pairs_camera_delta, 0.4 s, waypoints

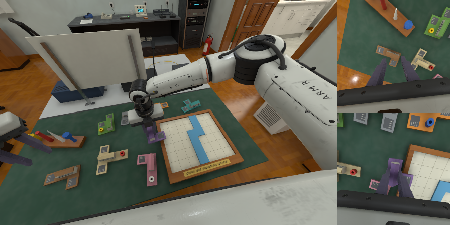R -89 98 550, 0 63 78, 95 -24 20, 23. L -452 148 387, 0 63 78, 68 -57 46, 46. Base. Camera 1342, 0 -63 -77

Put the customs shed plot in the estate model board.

R: position x=+143 y=+27 z=-23 rotation rx=-0.5 ry=+1.4 rz=+0.9 grip=-23 | L: position x=+0 y=+0 z=+0 rotation rx=+0.0 ry=-0.1 rz=+0.0
